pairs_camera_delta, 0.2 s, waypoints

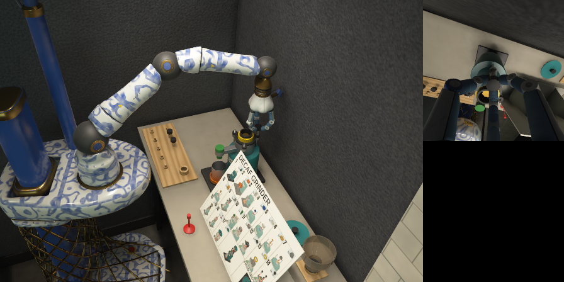R 176 -56 1413, -2 75 66, 13 65 -74, 20, tips 0 -19 145, 16 9 146, -15 9 146. Base. Camera 1957, 2 -74 -67

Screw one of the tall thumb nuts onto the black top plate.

position x=+0 y=+0 z=+0 grip=-15 thumb thumb_x=+0 thumb_y=+20 thumb_z=-10 index index_x=-23 index_y=-15 index_z=-16 middle middle_x=+23 middle_y=-17 middle_z=-16 | base forward=+0 left=+0 turn_left=+0.0
